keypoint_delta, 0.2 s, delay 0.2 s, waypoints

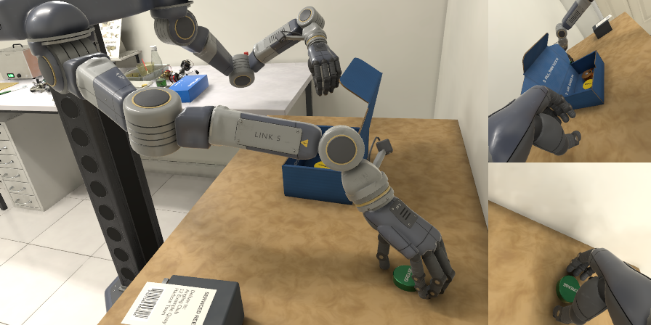R 213 471 458, 0 100 0, 76 0 -65, 62, tips 15 8 125, 21 85 126, 4 86 125, -13 83 121, -27 82 111. L 180 350 1068, 1 97 -26, -6 26 96, 23, tips 15 -28 124, 21 -66 126, 4 -66 126, -12 -66 121, -28 -68 109. Base. Camera 1246, -6 46 88, 99 12 0

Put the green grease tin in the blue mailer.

R500501500509499492490499508t499506500i500494500m500492500r500492500l499508498 L500500500t500500500m500501500r500501500l500500500 B500500500
